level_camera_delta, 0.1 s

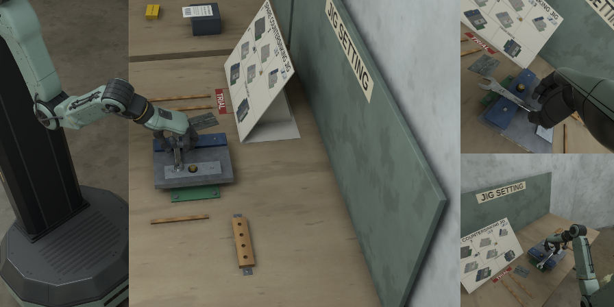R -157 1127 1184, 6 100 2, 98 -6 16, 30, tips 20 32 149, 31 81 150, 8 81 150, -13 48 79. Base. Camera 1223, 0 70 72, 100 0 0

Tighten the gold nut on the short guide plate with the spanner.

R499503501499500499499t500500500i500501500m500501500r500500500 B500500500
